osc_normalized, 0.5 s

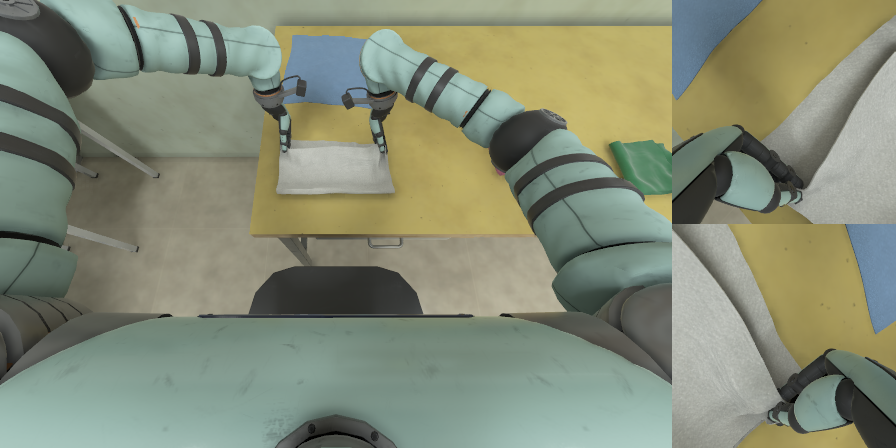R 496 -118 837, -70 -26 -67, 70 -2 -72, 0, tips 12 39 104, 19 41 105, 3 41 107. L 501 130 837, -71 0 -70, -70 1 71, 0, tips 11 -35 105, 18 -41 105, 3 -39 106. Base. Head 0 63. Camera 127 0 1325, 32 0 -95, 0 -100 0

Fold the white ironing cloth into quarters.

[0.006, -0.002, -0.006, 0.000, 0.011, 0.006, 1.00, 0.000, 0.000, 0.000, 0.000, 0.000, 0.000, 0.000, 0.000, 0.000, 0.005, 0.003, -0.007, 0.000, 0.016, 0.000, 1.00, 0.000, 0.000, 0.000, 0.000, 0.000, 0.000, 0.000, 0.000, 0.000, 0.000, 0.000, 0.000, 0.000, 0.000]
